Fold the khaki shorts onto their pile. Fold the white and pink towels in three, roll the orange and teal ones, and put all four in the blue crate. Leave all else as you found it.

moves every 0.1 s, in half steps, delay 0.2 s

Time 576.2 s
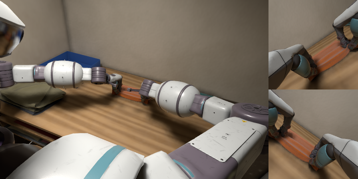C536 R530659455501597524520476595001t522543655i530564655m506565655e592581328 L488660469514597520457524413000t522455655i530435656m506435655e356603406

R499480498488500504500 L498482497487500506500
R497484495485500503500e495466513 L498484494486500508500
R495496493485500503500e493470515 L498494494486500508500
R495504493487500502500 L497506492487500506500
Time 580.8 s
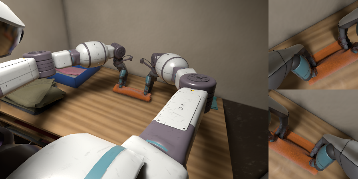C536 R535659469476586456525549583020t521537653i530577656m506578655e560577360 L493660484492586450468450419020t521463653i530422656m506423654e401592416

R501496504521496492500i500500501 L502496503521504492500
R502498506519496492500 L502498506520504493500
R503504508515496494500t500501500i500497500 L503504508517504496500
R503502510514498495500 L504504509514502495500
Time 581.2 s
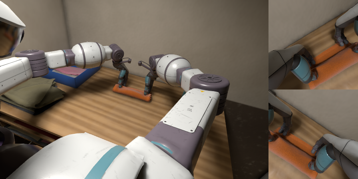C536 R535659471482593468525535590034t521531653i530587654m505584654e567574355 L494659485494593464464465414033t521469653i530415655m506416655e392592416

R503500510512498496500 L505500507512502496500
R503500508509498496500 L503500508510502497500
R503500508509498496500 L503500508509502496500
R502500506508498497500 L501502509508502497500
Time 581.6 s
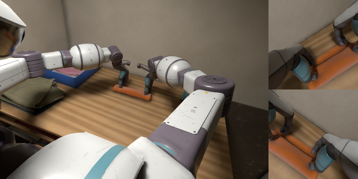C536 R536659474487597479524524594032t521532653i530584654m505584654e570574353 L494660488496597476460476411032t521468653i530415655m506415655e388593416

R503502505506498498500 L500502507506500498500
R502502506504500499500 L503500505504500499500
R502502503503500498500 L502500503
R500500503 L501500502502502499500
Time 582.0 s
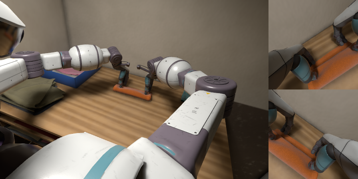C536 R537659475490598483523519595032t521532653i530584654m505584654e571574352 L495660489498598481460481410032t521468653i530415655m506415655e387593415

hold
hold
R500502500
hold
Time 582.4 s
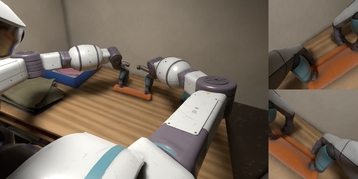C536 R537659475490598484523517596032t521532653i530584654m505584654e571574352 L495660490498598482459483411032t521468653i530415655m506415655e387593415

hold
Rt500498500i500502500m500502500 L500496500504500499500
Rt500496500i500504500m500504500 L500488500508500497500t500504500i500496500m500496500
Rt500496500 L500480500514502495500
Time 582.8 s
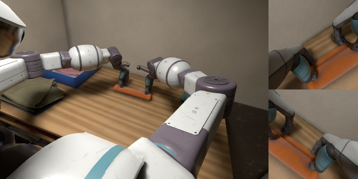C536 R537660476490598484523517596032t521532653i530584654m505584654e571574352 L495660490498598482459482411032t521468653i530415655m506415655e387593415

Rt500496500 L500472500520504493500e464490498
L499476498524504493500e459492497
L498480494523502491500
R500496500504500499500 L493490483520502491500
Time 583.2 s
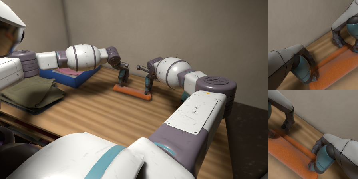C536 R537660476490598484523517596040t521528653i530588654m505588654e571574352 L495656490502600494457495410040t521472653i530412655m506412655e382592415

R500488500508498497500e511486492 L490492475520500491500
R502478499515496494500e520478486 L486494466520500491500
R499474498520496493500t500501500 L486498459517500490500
R501478494521498492500 L486502459517500490500
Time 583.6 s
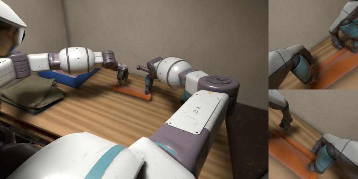C536 R537658476492599488523513596041t521527653i530588654m505588654e572573351 L494653487508599509456512411040t521472653i530412655m506412655e372593413

R497482492521498492500 L487506460519500492500
R496488483523500494500 L486512463517500493500
R490492473523500494500 L490516468513500494500
R488496462521500495500 L492518481508500494500
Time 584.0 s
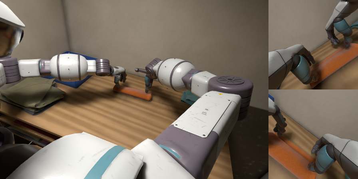C536 R537653475498600504521496598040t521528653i530588654m505588654e578569346 L491653479515596523458527414040t521472653i530412655m506412655e362598409

R486498459519500496500e534514459 L497520490e491510494
R486502459520500498500e532520458 L499530496
R487506460519498496500 L500534500
R488514462517500496500 L498530501
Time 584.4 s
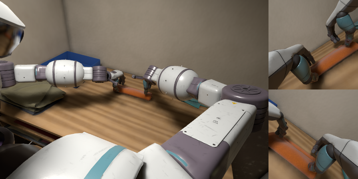C536 R534652468501598520521480596040t521528653i530588654m505588654e585571338 L490657475518594528459533415040t521472653i530412655m506412655e357603407

R489516466515500497500 L500520500
R492518479 L500510500
R497520490504500499500
R499528498
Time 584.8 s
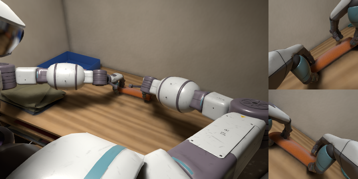C536 R532654461503595532520468593040t521528653i530588654m505588654e590578330 L490662476518595527459532415040t521472653i530412655m506412655e358605406

R499536498e495516503
R500530500
R500518500
hold
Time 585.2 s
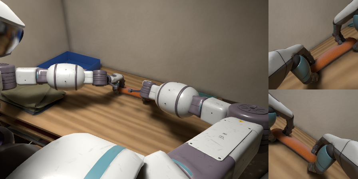C536 R532660461504594533520467592040t521528653i530588654m505588654e590582329 L490662476518595527459532415040t521472653i530411655m506411655e358605406

hold
hold
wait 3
Rm501499500
hold
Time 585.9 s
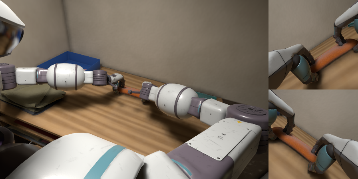C536 R532661461504594533520467592040t521528653i530588654m506588654e590583329 L490662476518595527459532415040t521472653i530411655m506411655e358605406

R501502502i500500501 L501502502i500501499
R501504502
L501502502
hold
Li500500501
Rm499500500
R501502502t500502500i500495499m499498500 Lt500498500m500503500
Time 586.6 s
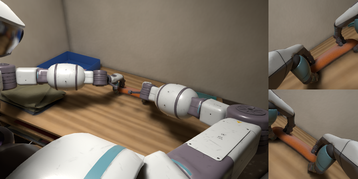C536 R532662461504594533520467592040t521528653i530588655m506588654e590583329 L490662476518595527459532415040t521472653i530412655m506412655e358605406

R501500504t500505500i500492499m500495500 L501500502t500495500i500504500m500506500
R501500504m500495500 L501500504i500507500
R501500504t500504500i500494500m500495500 L502500506t500496500m500506500
R503500505t500504500i500495500m500495500 L502500506t500496500i500507500m500506500
R503498505498500501500t500504500i500495500m500495500 L502498506t500496500i500507499m500506499
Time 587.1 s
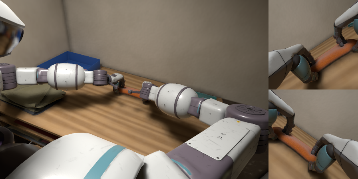C536 R532661461504594533520467592031t522532653i530582655m506584654e590583330 L490662476518594527459533415031t521468653i530416655m506416655e359605406

R502498506t500504500i500494500m500495500 L502498506498500501500t500496500i500507499m500506499
R502498506t500504500i500494500m500495500 L502498506t500496500i500507500m500506500
R503498508497500500500t500505500i500493500m500495500 L500498507498500501500t500495500i500505500
R503496508t499505500i500492499m500494500 L500496507498500501500t500495500i500506500m500505500
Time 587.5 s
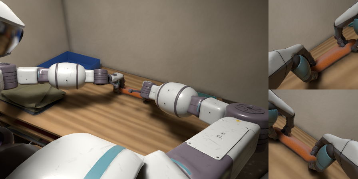C536 R532661462503595532520468593023t522535653i530577655m506579655e589583330 L491662477517595527458532415021t522465653i530423655m506423654e359605406

R503496508497500500500t499506500i500492499m500494500 L502496506498500501500t500494499i500507499m500506499
R502498506t499507499i500491499m500494499 L503498508498500501500t499493499i500507499m500506499
R503498508497500502500t500502499i500497499m500493499 L503498508497500502500t499497499i500508499m500506499
Rt500502499m500493499 L501498509i500507499m500506499
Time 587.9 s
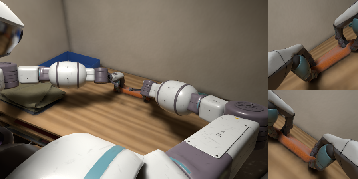C536 R533660464503595531520469593016t522537654i530572656m506574655e589582332 L491661478517595526458531415014t522463654i530428655m506428655e360604407

R503500505496500501500 L500498507497500502500i500502499m500506499
R502500503496500501500m500493499 L501500504497500502500m500506499
R501496504496500501500t500505499i500498499m500498499 L500498503497500502500m500506499
R501500502t500510498i499495499m500497498 Lm500506499
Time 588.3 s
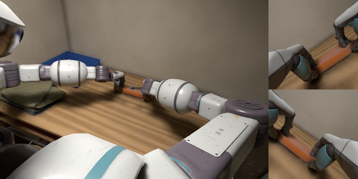C536 R533660465502596528520472594014t522536654i530571655m506569655e588580332 L492660480515596524458528414012t522464654i530431655m506432655e362603408

Rt500515497i499492498m501496498 Lt500495499i500503499m500502499
Rt501516496i499491497m501495497 Lt500490498i500506498m500503498
Ri500491497m501494498 Lt500485496i499508497m500504497
Rt500514496 L501500502t500484496i499509497m500505497
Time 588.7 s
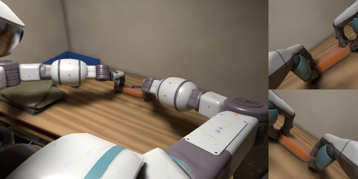C536 R533659465502596527520473594010t522538654i530569655m505568655e588579333 L491660480515596523457527414012t522465654i530430655m506434656e362602408

hold
hold
R501498502t500514496 L498498501497500500500
R501494502496500501500 L498492501496500501500
R501488502491500501500e496472512 L500486503492500503500
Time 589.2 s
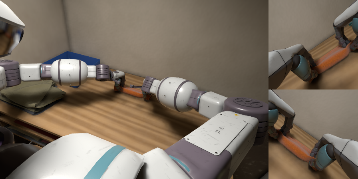C536 R533659465502596527520473594008t522539654i530568655m506567655e588579333 L492660480515596523457527414009t522462654i529432654m505433655e362602408

R501484502487500502500e495464513 L501482502489500505500t501485496e509472513
R499482498485500503500e493462515 L500480500486500508500
R499482498481500504500 L499480498484500509500
R498492497479500505500i499492497 L499492496481500511500
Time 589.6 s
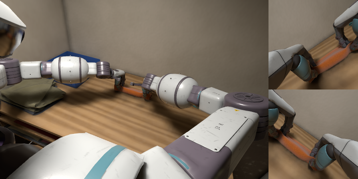C536 R533657465501598522520479596008t522539654i530568655m506567655e587575335 L492658480513598517457521412009t522462654i529432654m505434655e363599410

R500500500479500505500 L499500498480500509500
R503502505479500505500 L501500504480500509500m501505498
R504502512479500505500 L505498511480498509500
R508498521479502505500m500495498 L507496520480498509500
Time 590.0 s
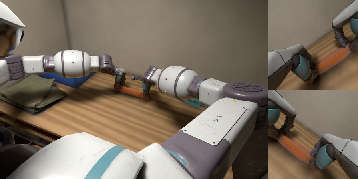C536 R533655464498599510521491597008t522539654i530568654m506567655e585569338 L491656479507600507456509411008t522462654i529432654m505434655e367594412

R512496528479504508500 L507498524480498507500
R512496531479504508500 L508496529480496507500
R512498531480504507500e461502538 L509496530480496507500
R512498531482504506500e461504538 L509498530480496507500m500505498
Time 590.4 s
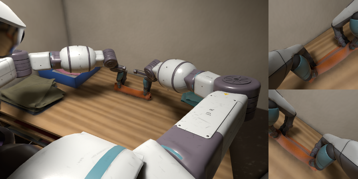C536 R534655467493600493522508597007t522539654i529567654m506566655e579567345 L492656481501600490457492410008t522462654i529433654m506434654e375592414

R512500531483504507500e458510537 L510500527482496506500
R510506527483504507500 L508504526482496506500
R511500529483504507500t501515496 L510500527483496504500
R511504526483504507500 L508504526485496506500
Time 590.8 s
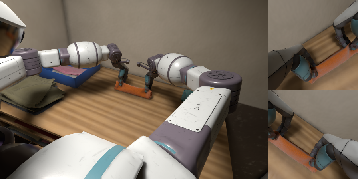C536 R536655473487597479524523594007t522539654i529567654m506566655e571569353 L494656487497597476460476411008t522462654i529433654m505434654e386590416

R511508526485504506500 L507508524483496507500
R511508526483502504500i500492498m500495498 L507506524482496506500
R510510525483502504500 L508510521483496504500
R508514521486504505500 L507514520486496505500
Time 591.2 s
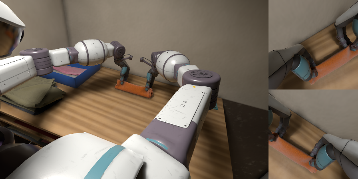C536 R538656478481593468525536590007t522539654i529567654m506566655e560573360 L496656492494593463464464414008t522462654i529433654m505435654e400589417

R503512515489504505500t501516496 L504512517489498505500
R504508509492502503500 L504508509492498503500
Rm501495498
R501502502499500498500i500492497 L500500500
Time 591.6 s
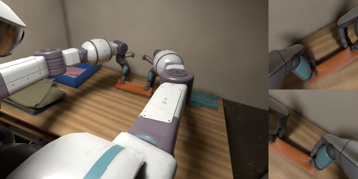C536 R539658482476588459525547585006t522539654i530566654m506565655e543579369 L497659496493588453467453418007t522462654i529433654m505435654e415588415

hold
Rt501517495m500494498
R500502500
hold
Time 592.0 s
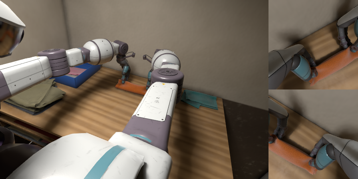C536 R539658483475587457525548584006t522539654i530566654m506565655e537580372 L497659496493587451468452419007t522462654i529433654m505435654e418588415

hold
R498498494502500499500t500516496i499494498m500496498 L498498494503502500500t500487497i500506498m501503499
R496496488505498497500t500506498i499504500m500506500 L495498489504502499500t500496498i500496500m500494500
R499496491506498498500t499493499i500518501m500518500 L496500491506502498500t500507500i500483501m500486500
